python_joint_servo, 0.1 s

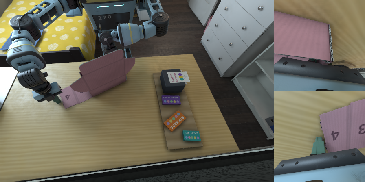R joints 123 40 -98 57 94 -81 -2, 658 -380 12, 1 1 -100, -33 94 0, 0. L joints 120 5 -97 99 58 -99 114, 517 -9 24, 46 22 -86, -36 93 5, 14. Torso joints 294. Base. Camera 1057 -25 653, -50 12 -86, 21 98 2
right.servo_j([2.146, 0.694, -1.709, 0.994, 1.642, -1.421, -0.042])
right.gripper.move(0.000)
left.servo_j([2.098, 0.085, -1.701, 1.719, 1.015, -1.720, 1.989])
left.gripper.move(0.014)
torso.move(0.294)
base.move(0.000, 0.000, 0.000)

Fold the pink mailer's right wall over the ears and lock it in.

right.servo_j([2.145, 0.693, -1.707, 1.022, 1.638, -1.421, -0.011])
left.servo_j([2.088, 0.080, -1.727, 1.706, 0.989, -1.714, 1.996])
